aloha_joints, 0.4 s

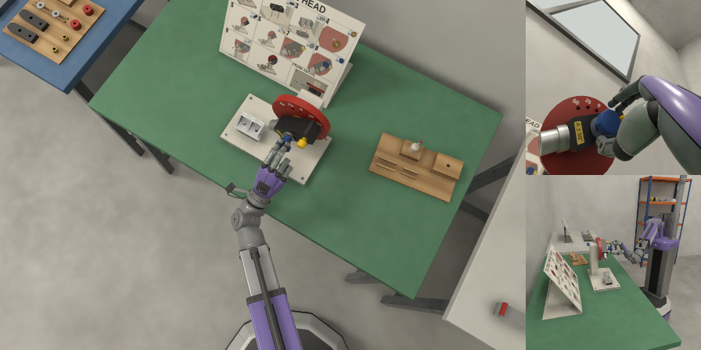R joints -22 70 108 40 74 -44, 747 129 217, 90 -43 -1, -2 -7 100, 49, tips 15 15 122, 24 79 123, 6 79 123, -8 31 78, -18 32 70. Torso joints 669. Base. Camera 391 129 1201, 27 4 -96, 11 -99 -1
[-0.385, 1.219, 0.108, 0.700, 1.292, -0.763, 0.53, 0.015, 0.015, 0.122, 0.024, 0.079, 0.123, 0.006, 0.079, 0.123, -0.008, 0.031, 0.078, -0.018, 0.032, 0.070, 0.669, 0.000, 0.000, 0.000]

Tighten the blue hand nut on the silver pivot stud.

[-0.266, 1.263, 0.037, 0.259, 0.747, -1.218, 0.53, 0.015, 0.014, 0.122, 0.024, 0.080, 0.123, 0.006, 0.079, 0.122, -0.008, 0.031, 0.077, -0.018, 0.032, 0.071, 0.669, 0.000, 0.000, 0.000]
